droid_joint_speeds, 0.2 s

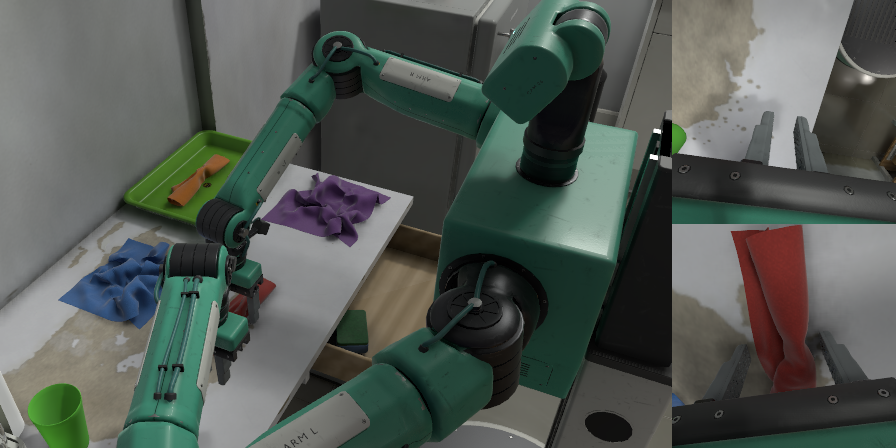R joints 99 6 -119 90 -80 63 -8, 546 46 769, -1 -1 -100, -100 4 1, 73. L joints 84 62 -83 129 88 -93 -24, 442 266 882, 0 0 -100, -100 0 0, 22. Torso joints 537. Base. Camera 14 796 1692, 31 -72 -62, -91 -40 1

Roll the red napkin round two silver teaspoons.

[0.00, 0.03, -0.05, 0.06, -0.07, -0.06, 0.24, 0.36, 0.00, 0.00, 0.00, 0.00, 0.00, 0.00, 0.00, 0.80, 0.000, 0.000, 0.000, 0.00]
